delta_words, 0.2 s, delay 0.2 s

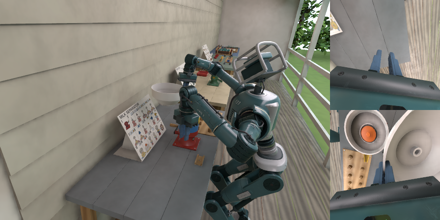R 144 437 1309, -12 99 0, -98 -11 -18, 3. L 108 496 844, -1 100 0, 65 1 -76, 19. Base. Camera 1497, 2 40 92, 100 -4 0

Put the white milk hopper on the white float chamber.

R right 73 down 1 near 27 tipaway 0 close 3 L right 1 up 1 tipaway 0 B500500500
